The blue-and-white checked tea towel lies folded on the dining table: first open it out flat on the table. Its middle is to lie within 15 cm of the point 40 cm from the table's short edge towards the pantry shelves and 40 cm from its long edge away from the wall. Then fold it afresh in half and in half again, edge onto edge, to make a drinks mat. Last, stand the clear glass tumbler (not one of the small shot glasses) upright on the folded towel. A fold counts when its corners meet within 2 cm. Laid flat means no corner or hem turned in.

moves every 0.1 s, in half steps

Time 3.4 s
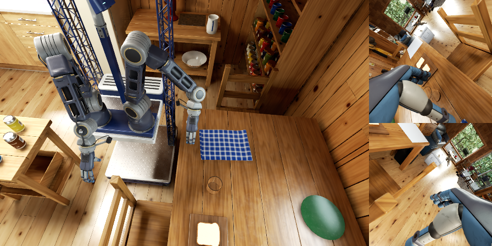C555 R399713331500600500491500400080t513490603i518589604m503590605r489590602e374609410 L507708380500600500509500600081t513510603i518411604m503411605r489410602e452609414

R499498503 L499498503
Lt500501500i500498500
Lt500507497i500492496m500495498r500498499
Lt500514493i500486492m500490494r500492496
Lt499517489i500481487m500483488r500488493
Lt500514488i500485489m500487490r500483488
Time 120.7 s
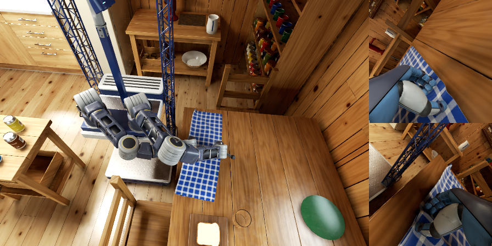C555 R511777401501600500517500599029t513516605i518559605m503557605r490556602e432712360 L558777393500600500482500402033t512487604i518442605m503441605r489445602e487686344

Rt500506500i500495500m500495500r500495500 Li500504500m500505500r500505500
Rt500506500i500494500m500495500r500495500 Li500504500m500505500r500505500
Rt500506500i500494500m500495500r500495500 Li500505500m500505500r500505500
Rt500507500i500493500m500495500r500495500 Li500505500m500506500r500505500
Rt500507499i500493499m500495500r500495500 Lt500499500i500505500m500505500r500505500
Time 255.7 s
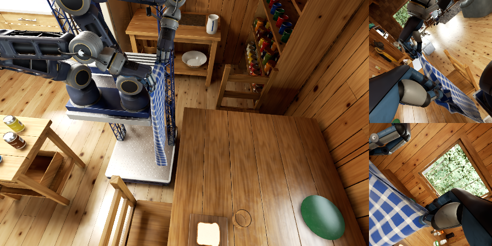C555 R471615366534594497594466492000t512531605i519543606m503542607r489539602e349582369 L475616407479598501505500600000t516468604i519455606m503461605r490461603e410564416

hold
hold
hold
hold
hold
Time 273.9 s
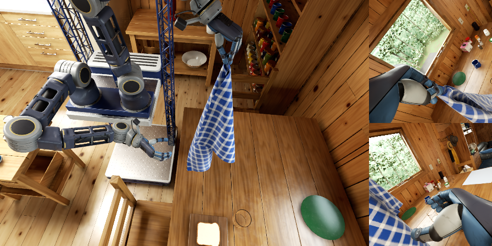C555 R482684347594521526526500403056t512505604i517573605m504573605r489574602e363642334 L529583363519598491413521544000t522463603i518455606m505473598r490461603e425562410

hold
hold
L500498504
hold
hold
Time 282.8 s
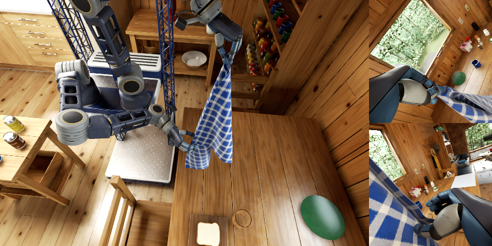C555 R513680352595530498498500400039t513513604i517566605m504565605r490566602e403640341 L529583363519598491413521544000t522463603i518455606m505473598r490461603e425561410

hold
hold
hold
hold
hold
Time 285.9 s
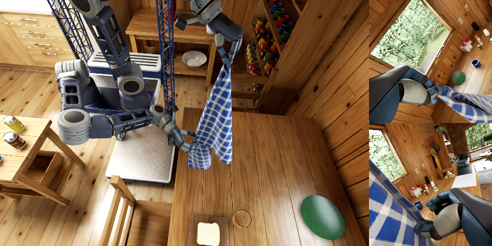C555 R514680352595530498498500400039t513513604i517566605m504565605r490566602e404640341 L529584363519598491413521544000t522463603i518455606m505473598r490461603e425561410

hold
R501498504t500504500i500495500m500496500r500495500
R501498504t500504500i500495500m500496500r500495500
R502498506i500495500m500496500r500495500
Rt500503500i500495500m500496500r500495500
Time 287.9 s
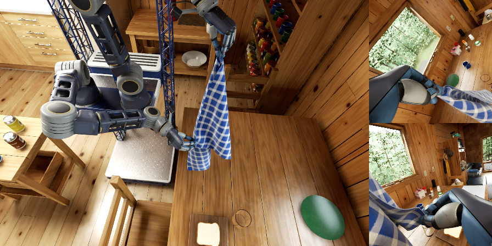C555 R510673346590542507515484402000t512530606i518542605m504542606r489538602e395626341 L525585375514598489423518562000t522463603i518455606m505473598r490461603e423562413

R468442454466466523500t502521492i499490496m500494497 L466508585504544505500
R468436461466466523500t505536481i498481490m501490493e438412523 L463512584506542504500
R466428468466466523500t507545470i496474485m501486491e444412534 L461516585507540506500
R464422477466466523500e451408546 L456520587508538505500
R463416486467468525500t506539472i496473484e457410555 L454524588510536505500
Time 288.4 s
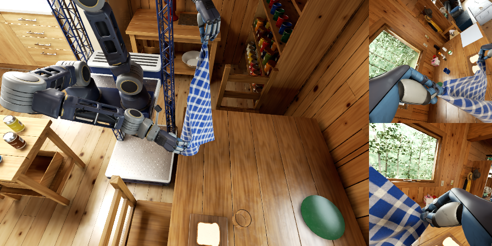C555 R501657336574565517550463422000t514537604i518543606m503539605r489538602e379602349 L515589398506599490451511587000t522463603i518454607m505473598r490461603e424561417

R462410491467468525500e462418557 L451526587510534505500
R462408495466466523500e466428558 L451528585510532505500
R461412504466466523500 L448530584510532505500
R460418513468468523500 L449532579510532505500
R462426519471472519500 L450532572508526504500
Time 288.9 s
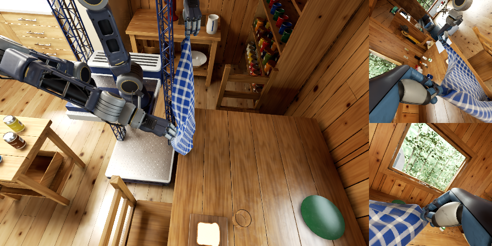C555 R489634335553584512578458454000t514538604i519543606m503540605r489538602e370583364 L501597420501600499480502598000t522462603i518454607m505473598r490461603e424561419

R464434522477476517500 L454532564503520501500
R464438530480478516500 L452532561500518500500
R463442538480478514500 L452532559500516500500
R462444540478480515500 L453534558501516502500
R464446539480480514500 L455534556501516502500
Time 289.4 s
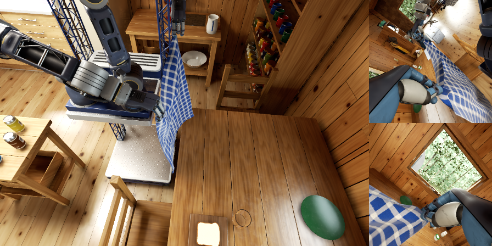C555 R479618342537593503591464480000t515538604i519544606m503539605r489538602e363575375 L489606436500600499496501600000t521462603i518454607m505473598r490461603e423561420

R470454533485484512500 L462528546500512500500
R477468524488488509500 L472520534500508500500
R489482515 L486510520
L495502508
L499498503502502499500
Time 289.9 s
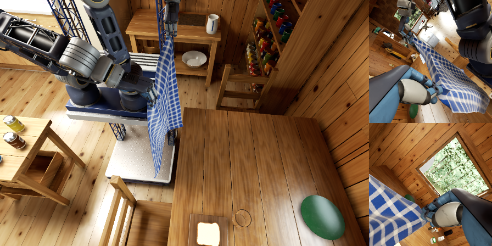C555 R474611347531595497595469491000t515539604i519544606m503539605r489538602e360572381 L482611443500600499503501600000t521462603i518454607m505473598r490461603e423561421

hold
hold
R499498503498498501500
hold
R501498502500500500500
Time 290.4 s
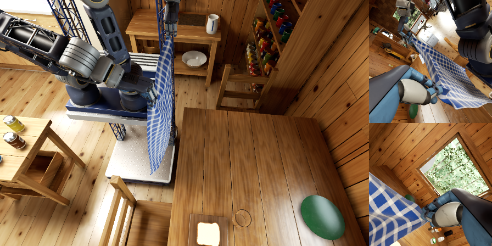C555 R474611347531595497595469492000t515539604i519544606m503539605r489538602e360572381 L482611443500600500504500600000t521462603i518454607m505473598r490461603e423561421

hold
hold
hold
hold
hold
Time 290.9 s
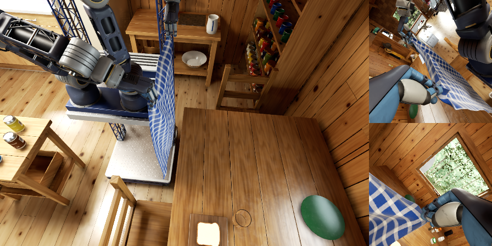C555 R474611347531595498595469492000t515539604i519544606m503539605r489538602e360572381 L483611443500600500504500600000t521462603i518454607m505473598r490461603e423561421

hold
hold
hold
hold
hold
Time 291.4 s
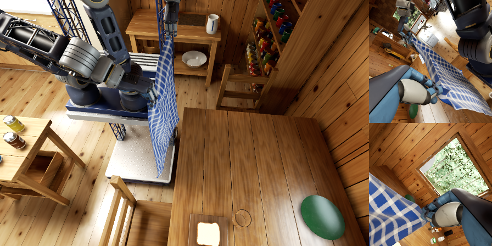C555 R474611347531595498595469492000t515539604i519544606m503539605r489538602e360572381 L483611443500600500504500600000t521462603i518454607m505473598r490461603e423561421

hold
hold
hold
hold
hold
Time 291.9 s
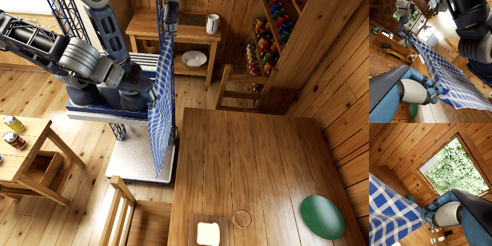C555 R474611347531595498595469492000t515539604i519544606m503539605r489538602e360572381 L483611443500600500504500600000t521462603i518454607m505473598r490461603e423561421

hold
hold
hold
hold
hold
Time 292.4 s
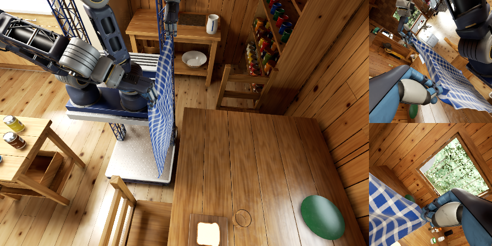C555 R474611347531595498595469492000t515539604i519544606m503539605r489538602e360572381 L483611443500600500504500600000t521462603i518454607m505473598r490461603e423561421

hold
hold
hold
hold
hold
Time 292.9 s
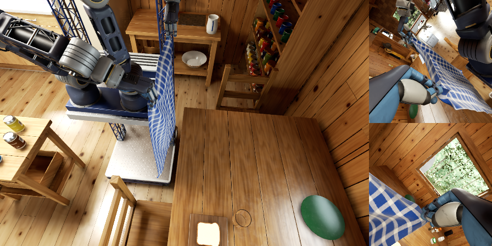C555 R474611347531595498595469492000t515539604i519544606m503539605r489538602e360572381 L483611443500600500504500600000t521462603i518454607m505473598r490461603e423561421

hold
hold
hold
hold
hold
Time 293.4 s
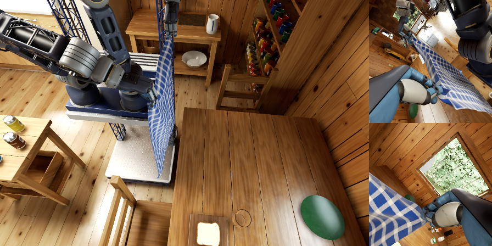C555 R474611347531595498595469492000t515539604i519544606m503539605r489538602e360572381 L483611443500600500504500600000t521462603i518454607m505473598r490461603e423561421

Li495532481
hold
hold
hold
hold
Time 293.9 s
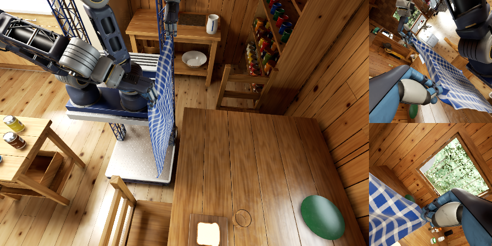C555 R474611347531595498595469492000t515539604i519544606m503539605r489538602e360572381 L483611443500600500504500600000t521462603i518454607m505473598r490461603e423561421

hold
hold
hold
hold
hold
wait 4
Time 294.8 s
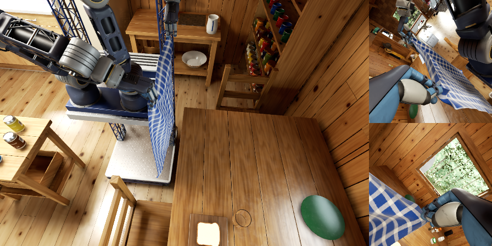C555 R474611347531595498595469492000t515539604i519544606m503539605r489538602e360572381 L483611443500600500504500600000t521462603i518454607m505473598r490461603e423561421

hold
hold
hold
hold
hold
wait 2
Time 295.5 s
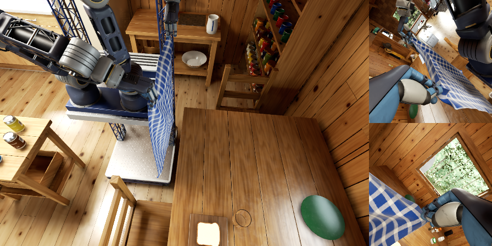C555 R474611347531595498595469492000t515539604i519544606m503539605r489538602e360572381 L483611443500600500504500600000t521462603i518454607m505473598r490461603e423561421

hold
hold
hold
hold
R502524506 L504524505
R507550508 L507552508
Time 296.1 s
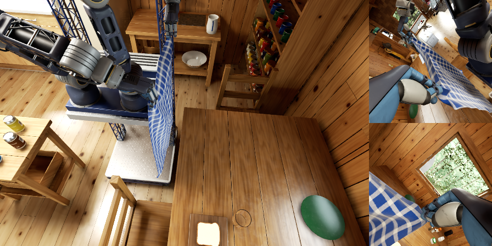C555 R474613347531595498595469492000t515539604i519544606m503539605r489538602e360572380 L483613443501600500504500600000t521462603i518454607m505473598r490461603e423561421

R514570508 L512572508
R521578509 L519578512
R536572516 L539572518
R556556524499500498500 L558556523
R573536528499500496500 L572536526500502500500
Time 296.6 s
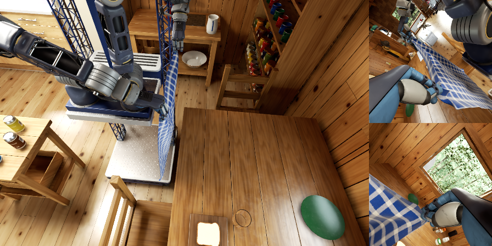C555 R483632350532595498594468492000t515539604i519544606m503539605r489538602e368575375 L491632447500600500504500600000t521462603i518454607m505473598r490461603e437561423

R581520527498500494500 L581522527
R585512526498500494500 L585514526500502500500
R585512521499500492500 L586514523500504500500
R584516518498500490500 L585518517
R581522512498500490500 L584524513500502500500
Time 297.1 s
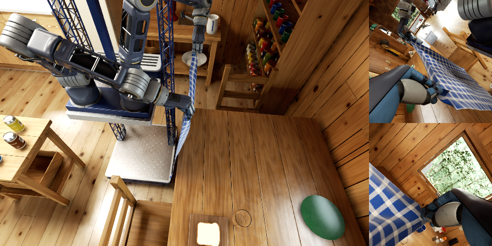C555 R506637356538593497592462492000t515539604i519544606m503539605r489538602e388579373 L514637452500600500506500600000t521462603i518454607m505473598r490461603e463565427

R578534509500500487500 L580534508500502500500
R572548505500500487500 L574546504499502498500
R565556501498500488500 L566556501
R562560500498500488500 L564560499e561536513
R561562498498500490500 L563560498500502500500e559538514
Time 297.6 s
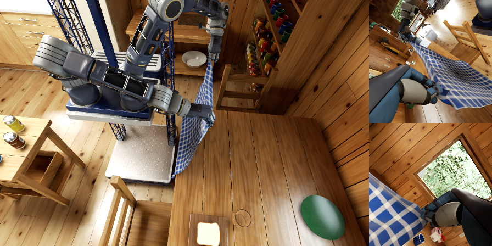C555 R526650356547588496588453493000t515538604i519544606m503539605r489538602e406591367 L535650452500600500508500600000t521462603i518454607m505473598r490461603e483574430

R559558499498500490500 L559558499
R547546499498500490500 L547548499
R532534501500500494500 L532534501
R515516501500500496500 L518516502
R503504501 L505504502
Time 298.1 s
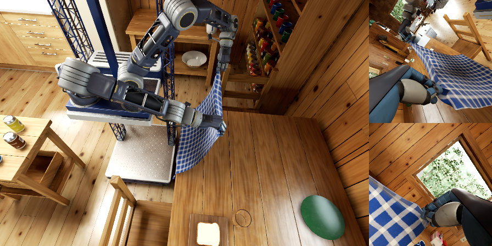C555 R537662355553585496585447493000t515538604i519544606m503539605r489538602e416603363 L546662451500600500508500600000t521462603i518454607m505473598r490461603e494582432

hold
hold
L497498503
hold
hold
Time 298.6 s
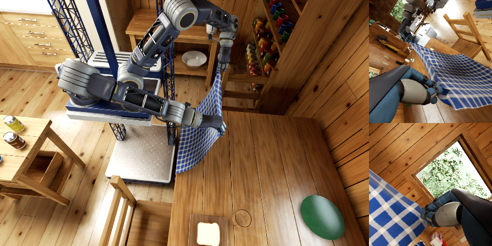C555 R537662355553585496584447493000t515538604i519544606m503539605r489538602e416604363 L546662451500600500508500600000t521462603i518454607m505473598r490461603e494582432

R498496501
hold
hold
hold
hold
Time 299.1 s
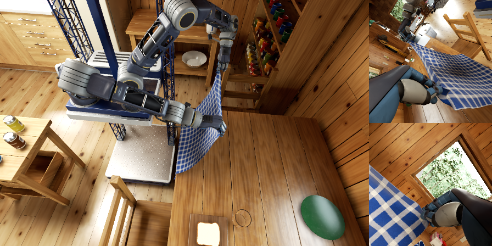C555 R537661355553585496584447493000t515538604i519544606m503539605r489538602e416604363 L546662451500600500508500600000t521462603i518454607m505473598r490461603e494582432

hold
hold
hold
hold
hold
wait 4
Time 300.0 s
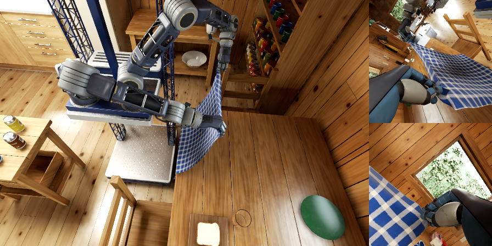C555 R537661355553585496584447493000t515538604i519544606m503539605r489538602e416604363 L546662451500600500508500600000t521462603i518454607m505473598r490461603e494582432

R518504502499500496500 L520506501
R540512500499500492500 L542514499
R558520500500500487500 L559518497500502500500
R565522497499500485500 L565520497
R568522498499500485500 L569522495
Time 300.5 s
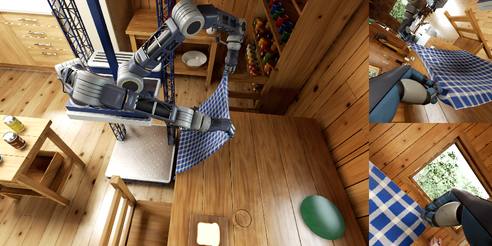C555 R549665354560580495580440493000t515538604i519544606m503539605r489538602e424615361 L558666450500600500509500600000t521462603i518454607m505473598r490461603e502590433

R565520497499500485500 L567522496
R555518499500500487500 L555518499
R540514500498500490500 L542512499
R522506500 L522506500
hold
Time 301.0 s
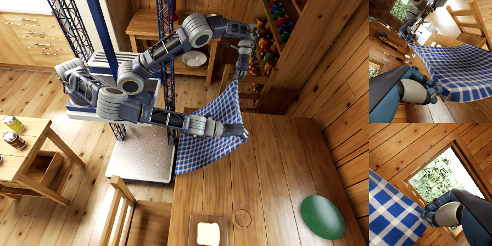C555 R563670353567574494574433494000t515538604i519543606m503539605r489538602e433633363 L571670449499600500509500600000t521462603i518454607m505473598r490461603e511602435

L499498503
hold
hold
hold
hold
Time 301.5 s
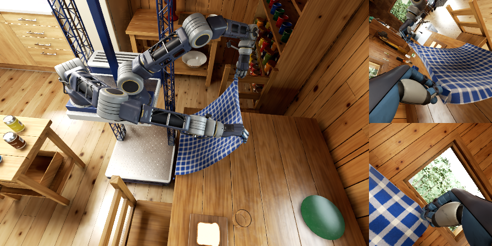C555 R563670353567574494574433494000t515538604i519543606m503539605r489538602e434633363 L572670449500600500509500600000t521462603i518454607m505473598r490461603e511602435

hold
hold
hold
hold
hold
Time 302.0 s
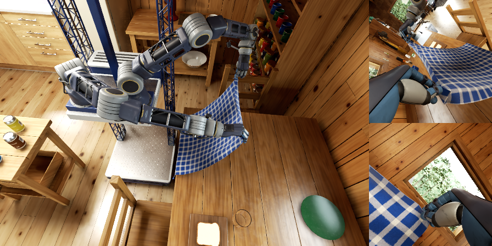C555 R563670353567574494574433494000t515538604i519543606m503539605r489538602e433633363 L572670449500600500509500600000t521462603i518454607m505473598r490461603e511602435

hold
hold
hold
hold
hold
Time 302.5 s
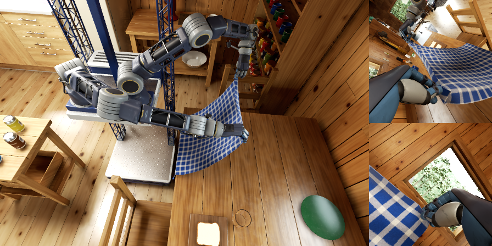C555 R563670353567574494574433494000t515538604i519544606m503539605r489538602e433633363 L572670449500600500509500600000t521462603i518454607m505473598r490461603e511602435

hold
hold
hold
hold
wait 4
R498482501 L499482503
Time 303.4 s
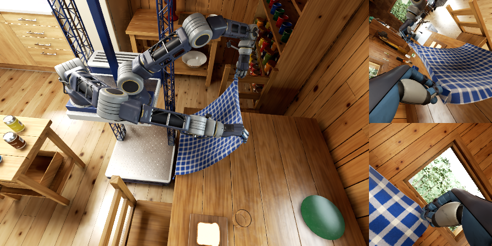C555 R563670353567574494574433494000t515538604i519544606m503539605r489538602e433633363 L572670449500600500509500600000t521462603i518454607m505473598r490461603e511602435

R496466501 L497466503
R497456503 L497458503
R497458503 L497458503
R499460503 L499460503
R499464503 L497466503
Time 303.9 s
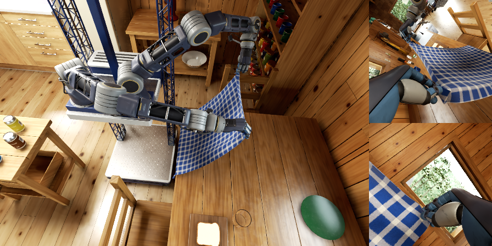C555 R563660353567574494574433494000t515538604i519544606m503539605r489538602e433627364 L572661449500600500509500600000t521462603i518454607m505473598r490461603e509599435

R497478503 L497478503
R496490501
L498498501
hold
hold
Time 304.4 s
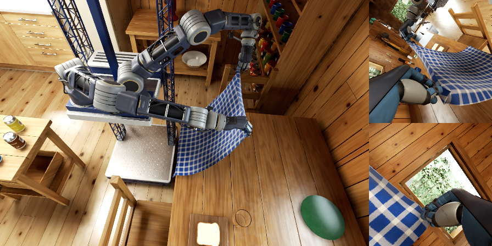C555 R562658353567574494574433494000t515538604i519544606m503539605r489538602e433625365 L572658449500600500509500600000t521462603i518454607m505473598r490461603e509599435

hold
hold
hold
hold
hold
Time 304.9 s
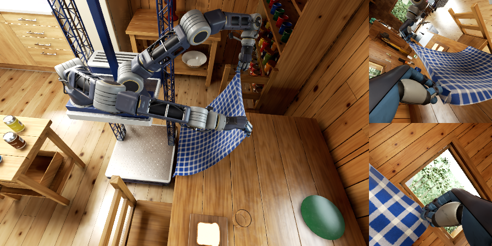C555 R562658353567574494574433494000t515538604i519544606m503539605r489538602e433625365 L572658449500600500509500600000t521462603i518454607m505473598r490461603e509599435

hold
hold
hold
hold
hold
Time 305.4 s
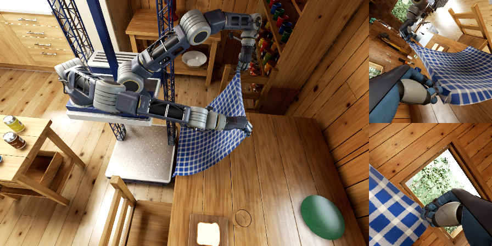C555 R562658353567574494574433494000t515538604i519544606m503539605r489538602e433625365 L572658449500600500509500600000t521462603i518454607m505473598r490461603e509599435

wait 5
R499492503 L497492503
R499484503 L497486503e494494507
R497482503 L497482503
R496484501 L497482503
R496490501
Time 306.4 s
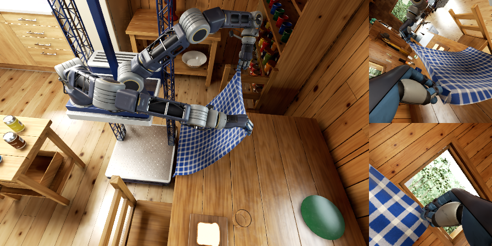C555 R562655353567574494574433494000t515538604i519544606m503539605r489538602e433623365 L572656449500600500509500600000t521462603i518454607m505473598r490461603e508598436

hold
L499498503
hold
hold
hold
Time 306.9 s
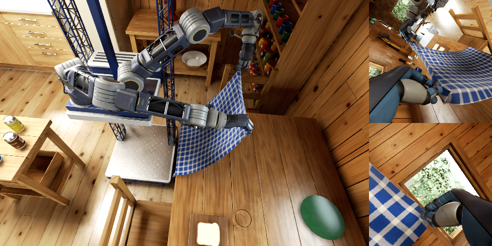C555 R562655353567574494574433494000t515538604i519544606m503539605r489538602e433623365 L572655449500600500509500600000t521462603i518454607m505473598r490461603e508598436

hold
hold
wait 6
R499518503 L497516503
R499538503 L497536503
R497554503 L496550501
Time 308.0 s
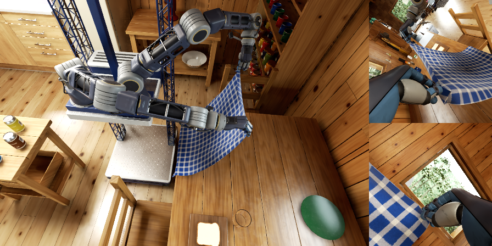C555 R563659353567574494574433494000t515538604i519544606m503539605r489538602e433626365 L572659449500600500509500600000t521462603i518454607m505473598r490461603e508599436

R496558501 L496556501
R497562503 L496558501
R497562503 L497558503
R496562501 L497558503
R496562501 L496558501
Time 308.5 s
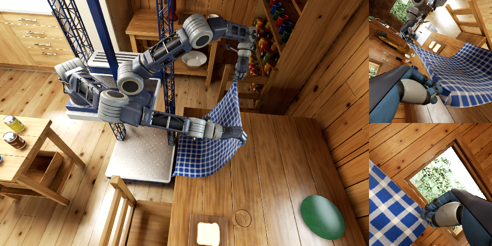C555 R562676353567574494574433494000t515538604i519544606m503539605r489538602e434637362 L571675449500600500509500600000t521462603i518454607m505473598r490461603e512603436

R496560501 L496556501
R493560503 L493556503
R486558503 L484556504e505512507
R478558504499500498500 L477554502
R470552505e478536476 L470550505
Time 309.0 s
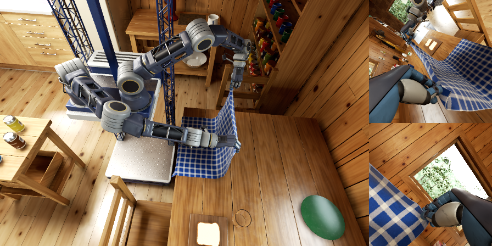C555 R560693353567574494574433494000t515538604i519544606m503539605r489538602e432649359 L569691449500600500509500600000t521462603i518454607m505473598r490461603e514608436

R463548503501500497500 L463548505
R458544503 L455546506
R456542504499500498500 L453542505
R455542504499500496500 L451542506
R453544505 L452542508
